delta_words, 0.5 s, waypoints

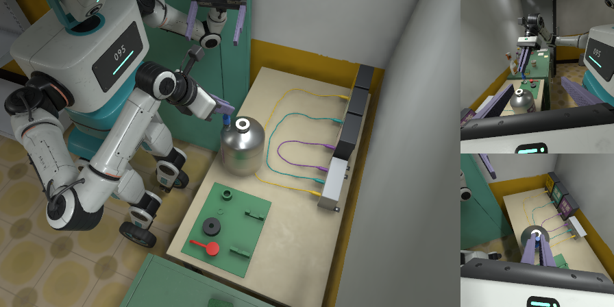R -29 635 561, 49 77 40, 62 0 -78, 10. L -70 581 779, -18 31 -93, -98 0 19, 128. Base. Camera 927, -2 83 55, 100 3 0

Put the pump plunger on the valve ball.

R right 46 down 21 away 36 tipaway 0 close 10 L right 0 B500500500
